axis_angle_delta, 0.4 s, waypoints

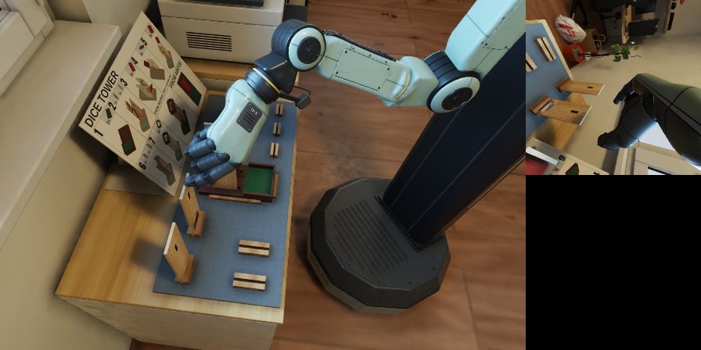R 663 -87 1015, 62 -40 -67, 54 84 0, 53, tips 19 7 149, 19 106 150, 8 52 90, -13 48 80. Base. Camera 735 295 1527, -26 -49 -83, -90 44 3

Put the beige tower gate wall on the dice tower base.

position: 0.5 0.8 0.0; rotation: -0.53 -0.85 0.04 7.8; thumb: 0.0 0.0 0.0; index: 0.0 0.0 0.0; middle: 0.0 0.0 0.0; ring: 0.0 0.0 -0.1
base: 0.0 0.0 0.0
